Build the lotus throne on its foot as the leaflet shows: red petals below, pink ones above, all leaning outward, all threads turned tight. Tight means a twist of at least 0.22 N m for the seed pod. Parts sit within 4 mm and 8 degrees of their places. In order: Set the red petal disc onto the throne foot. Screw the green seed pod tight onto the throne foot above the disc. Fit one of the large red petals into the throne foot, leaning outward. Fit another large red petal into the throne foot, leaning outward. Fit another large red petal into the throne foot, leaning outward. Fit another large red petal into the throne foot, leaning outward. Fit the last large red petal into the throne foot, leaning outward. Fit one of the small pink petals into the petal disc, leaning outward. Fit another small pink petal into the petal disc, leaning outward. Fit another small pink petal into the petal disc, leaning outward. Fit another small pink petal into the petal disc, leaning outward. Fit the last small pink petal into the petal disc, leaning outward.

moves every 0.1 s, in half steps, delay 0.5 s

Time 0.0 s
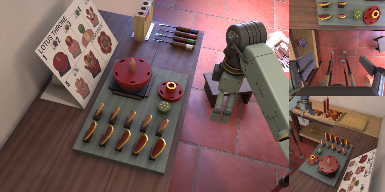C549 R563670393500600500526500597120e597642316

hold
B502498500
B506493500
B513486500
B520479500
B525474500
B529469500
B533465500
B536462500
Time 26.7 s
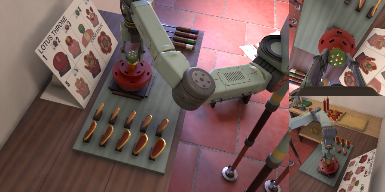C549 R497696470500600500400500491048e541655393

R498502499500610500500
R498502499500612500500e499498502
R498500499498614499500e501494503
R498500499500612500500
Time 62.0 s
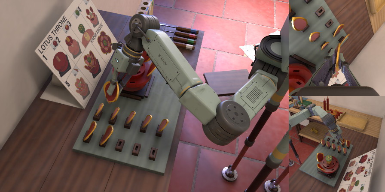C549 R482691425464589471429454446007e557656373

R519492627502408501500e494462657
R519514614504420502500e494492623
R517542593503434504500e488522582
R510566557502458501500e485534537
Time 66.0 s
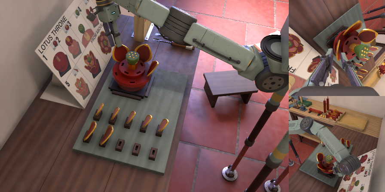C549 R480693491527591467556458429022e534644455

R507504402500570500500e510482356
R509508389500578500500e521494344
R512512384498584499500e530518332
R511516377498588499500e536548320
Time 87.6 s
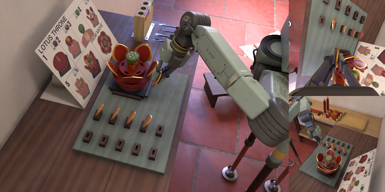C549 R518690445464593496407463492007e571644367

R488558527502494501500
R494550506502498501500
R498530499
R501512498
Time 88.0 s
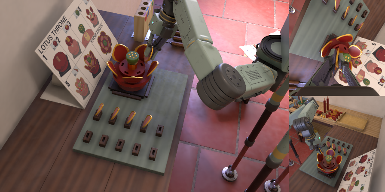C549 R512686466467594489410465473007e553640386

hold
hold
hold
R502502501501502498500
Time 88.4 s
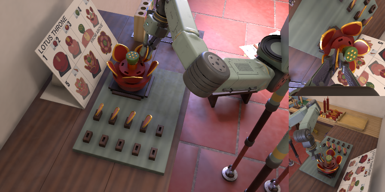C549 R509696474467594487412465467007e546642393

R504506502502502496500
R502510501
R500512500
R500514500
R500520500
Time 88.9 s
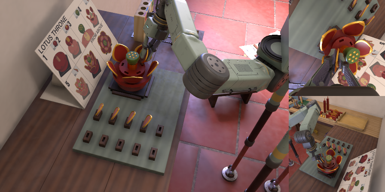C549 R509697474468594487412465467007e546642393

R500526500
R499530502
hold
hold
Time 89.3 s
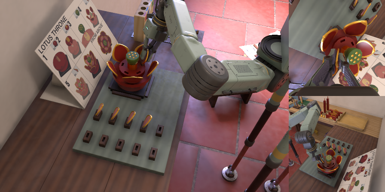C549 R510699474468594488412466467007e546643392

R500502500500500500511
hold
hold
hold
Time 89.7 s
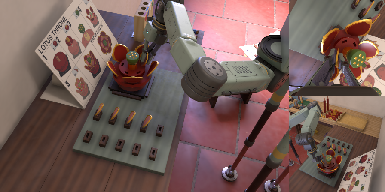C549 R510702474469594488412467467007e545645392

hold
hold
hold
R505490503
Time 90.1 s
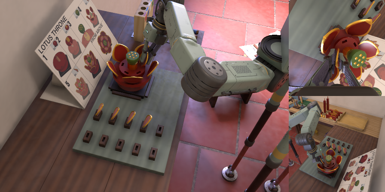C549 R510703474469594488412466467016e545645392

R512474504
R521448507
R528430506
R527438492500504500500
R520460470500510500503
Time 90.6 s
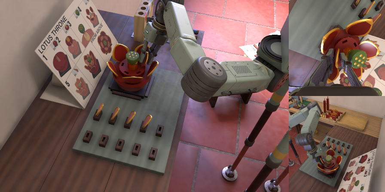C549 R510702474469594488412467467019e546644392

R511486436500518500500
R508504407499526502500
R508516387498530504500
R508522382498530504500e585582391
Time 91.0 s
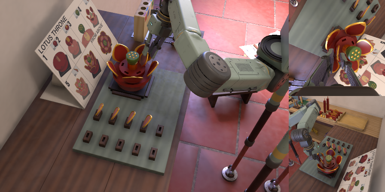C549 R515691475468594488412466468019e549639392

R506528381499532502500
R507536379499532502500
R507542379498532504500
R506548386498530504500
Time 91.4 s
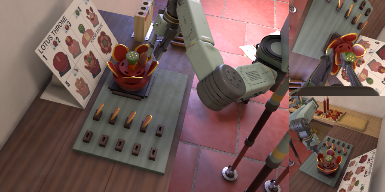C549 R517688459466594494408465482022e561647373

R500558401499528502500
R497564417499524502500
R494550447499516502500
R495530475
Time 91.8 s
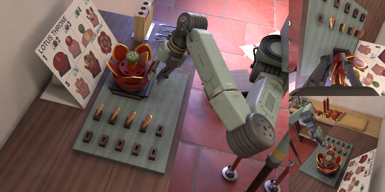C549 R519695433463593502407462504022e585669353

R496514491498502499500
hold
hold
hold
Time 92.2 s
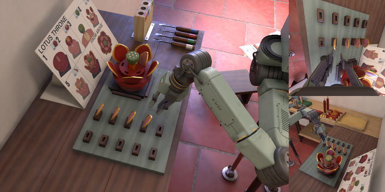C549 R519707413462592510411461522022e603687349

R496510503
R491522504
R484536505
R482544504501500503500
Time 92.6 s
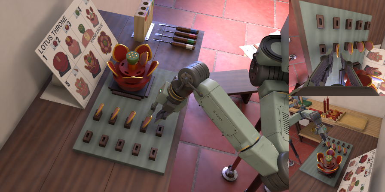C549 R518710411462592510411461524022e604688349

R484540505
R487530502500500500478
R492518502500500500500
R497508501
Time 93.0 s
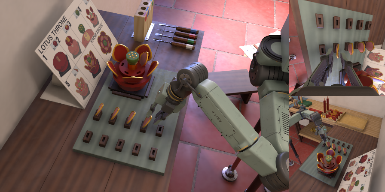C549 R517713411462592510411461524022e602690349

R500502500
hold
hold
hold
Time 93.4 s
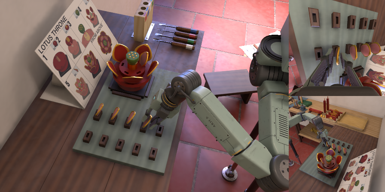C549 R514720412462592510411460524021e602694350

hold
R503490499
R503472499
R504436500
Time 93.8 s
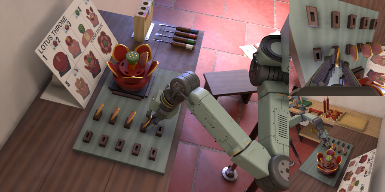C549 R513721412461592511412460524008e602695350

R504410502500498500500e479448498
R500394513500488500500e460430504
R496388534500474500500
R485398562499452497500
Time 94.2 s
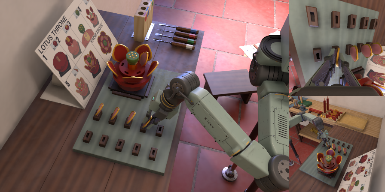C549 R514720412461592510411460524007e601693350

R477408587499434497500
R471424602501424498500
R470434608500418500500
R471448611500416500500
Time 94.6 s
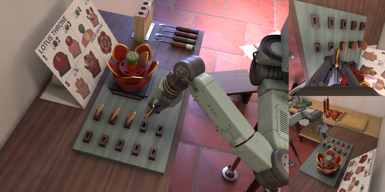C549 R514700414461592508410460518007e593678350

R473462610502416501500
R472478608504416500500
R471490611504416500500e412476641
R472506612502416501500e415506639
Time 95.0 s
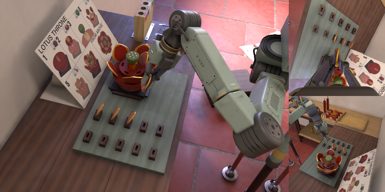C549 R509681433464593488412462473007e569646368

R472520608502420501500e432510634
R477524594502430501500e451512614
R483532575501444503500
R489550542501466503500
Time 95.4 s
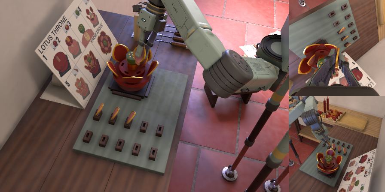C549 R503674457479593470445463425007e550631398

R495566518502484501500
R499574502
R500572496
R500552496502500501500
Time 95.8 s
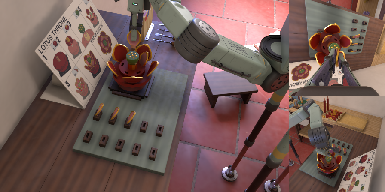C549 R498677479498593464493464407007e539634423

R500530500
R500510500
hold
hold
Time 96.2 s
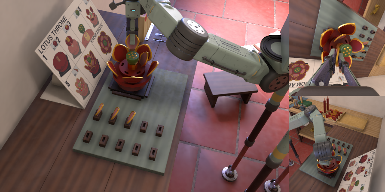C549 R497691483502593464504464407007e535640423

R500500500
hold
R500504500501500498500
R502506501503500499500
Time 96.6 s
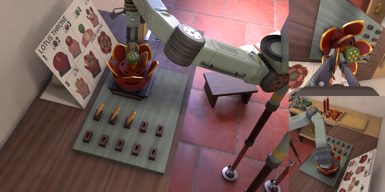C549 R497697482501593464504464407007e535642422

R502508501
R500510500
R500516500
R500520500
R500516500
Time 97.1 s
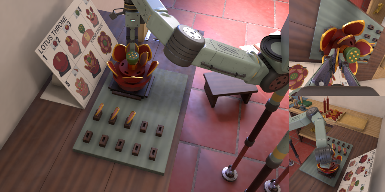C549 R497698482502594465504465406007e534642422

R500510500
R500506500
hold
hold
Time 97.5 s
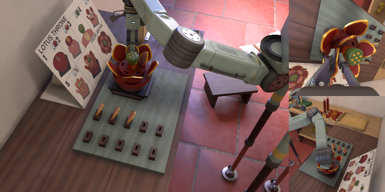C549 R497701483502594466504465406007e534643422

R498502499500500500512
hold
hold
hold
hold
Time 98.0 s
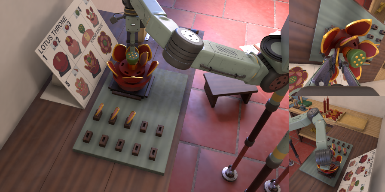C549 R497702483502594465504465406007e534644422

hold
hold
hold
R500490504
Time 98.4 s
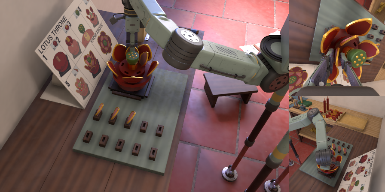C549 R497703482502594465504465406019e534644421

R501476512
R499446522
R498422529500502500500
R501420519500512500500
R505438491498526499503
R507464447498546499500
R510486413497564501500
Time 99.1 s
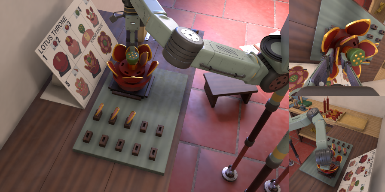C549 R497699484502594466504465406019e534642424

R512502391497576501500
R513508385498580499500
R513518385498580499500e561538354
R514526383499582502500
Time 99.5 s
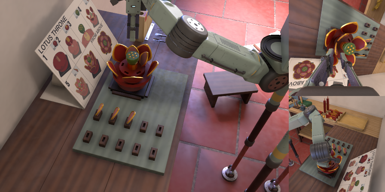C549 R497684485497594465491465407020e538636422

R514534383499582502500
R515542381497584501500
R514552388497580501500
R513562389497578501500
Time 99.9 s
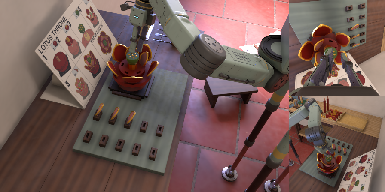C549 R500684461478593471442464427022e550638392

R508570400499572502500
R501572421500558500500
R497558451498538499500
R497534476497520501500
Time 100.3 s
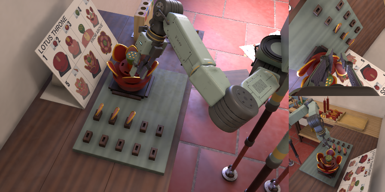C549 R503692436463592490411462474022e571657362

R498514492
R499504497500502500500
hold
R500500500
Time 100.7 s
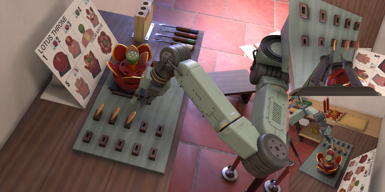C549 R504707417462592509410461518022e590678351

R499502502
R496510503
R492520502
R486534501
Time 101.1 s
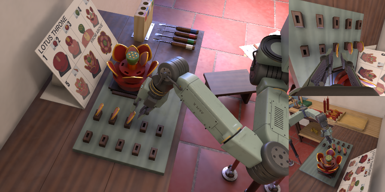C549 R504710415462592510411460524022e592680351

R480544503
R482540504
R486532504500500500478
R495518502
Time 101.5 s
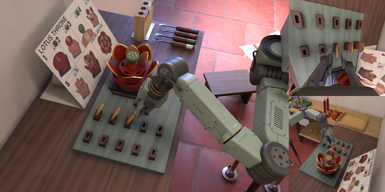C549 R503711415462592510411460524022e591681351

R497506501
hold
hold
hold
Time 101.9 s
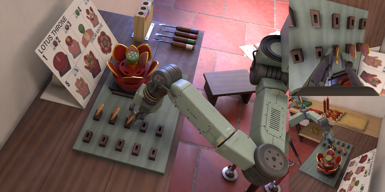C549 R500720416462592510411461524022e589685352

hold
hold
hold
hold
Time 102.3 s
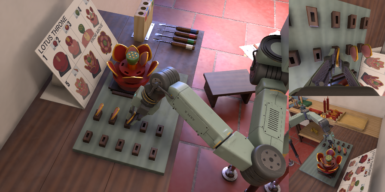C549 R499721416462592510411460524008e589685352

R501500498
hold
hold
R503488499
